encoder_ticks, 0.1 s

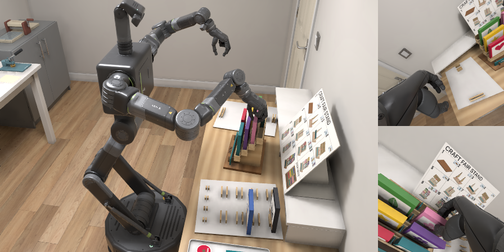R joints 77 17 -66 84 40 -90 61, 585 -47 265, 2 0 -100, 100 -7 2, 12, tips 15 33 124, 24 60 125, 6 60 125, -10 43 56, -22 42 51. L joints 143 95 -117 119 84 -81 25, 370 431 359, 0 0 -100, -100 0 0, 28, tips 15 -25 124, 23 -68 125, 6 -68 125, -10 -40 66, -21 -39 59. Torso joints 377. Base. Camera 533 -1375 1128, -15 81 -57, 98 18 -1
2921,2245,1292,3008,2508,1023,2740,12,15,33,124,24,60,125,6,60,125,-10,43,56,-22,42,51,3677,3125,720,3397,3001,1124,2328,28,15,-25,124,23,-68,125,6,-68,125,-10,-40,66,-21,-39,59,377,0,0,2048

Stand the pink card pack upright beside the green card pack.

2920,2245,1291,3007,2507,1024,2740,14,15,31,124,24,61,125,6,61,125,-10,44,56,-21,41,51,3677,3125,720,3397,3001,1125,2328,28,15,-25,124,23,-68,125,6,-69,125,-10,-41,65,-21,-39,60,377,0,0,2048
